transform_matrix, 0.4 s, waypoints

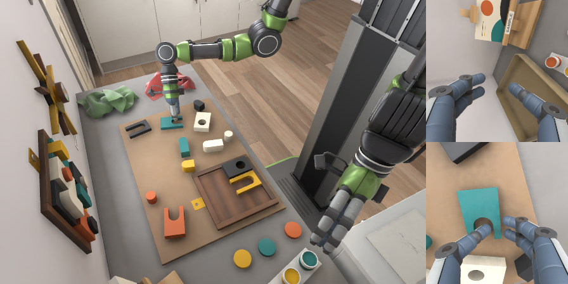R 521 -291 819, -1 -3 -100, -30 -95 3, 18, tips 0 -18 145, 12 17 147, -12 17 147. L 459 397 1083, 78 36 -51, -46 -21 -86, 36, tips 0 27 145, 12 -26 147, -12 -26 147. Base. Camera 700 478 1542, -27 -60 -76, -91 42 -1
right matrix: 0.954 -0.300 -0.013 0.521 -0.300 -0.953 -0.032 -0.291 -0.003 0.034 -0.999 0.819; gripper: 0.018; thumb: 0.000 -0.018 0.145; index: 0.012 0.017 0.147; middle: -0.012 0.017 0.147
left matrix: 0.419 -0.459 0.783 0.459 -0.908 -0.211 0.362 0.397 -0.001 -0.863 -0.506 1.083; gripper: 0.036; thumb: 0.000 0.027 0.145; index: 0.012 -0.026 0.147; middle: -0.012 -0.026 0.147
base: 0.000 0.000 0.000

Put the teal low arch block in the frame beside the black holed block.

right matrix: 0.953 -0.302 -0.012 0.520 -0.302 -0.953 -0.032 -0.291 -0.001 0.034 -0.999 0.807; gripper: 0.019; thumb: 0.000 -0.019 0.146
left matrix: 0.419 -0.460 0.783 0.459 -0.908 -0.211 0.362 0.397 -0.001 -0.863 -0.506 1.083; index: 0.012 -0.026 0.146; middle: -0.012 -0.026 0.146
